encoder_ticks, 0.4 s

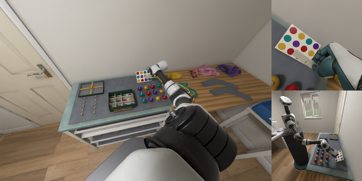R joints 18 49 65 34 -50 17, 475 -663 120, 7 -5 -100, 85 -52 8, 0, tips 16 39 124, 24 53 125, 7 51 125, -10 41 57, -21 40 52. Torso joints 447. Base. Head -42 49. Camera 50 -59 717, 49 -44 -75, -67 -74 0
2248,2609,2789,2440,1478,2244,0,16,39,124,24,53,125,7,51,125,-10,41,57,-21,40,52,447,0,0,2048,1571,2603

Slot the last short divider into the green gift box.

2231,2622,2802,2454,1483,2253,0,16,51,119,22,47,123,5,45,122,-10,42,56,-21,40,52,447,-27,-7,2048,1571,2603
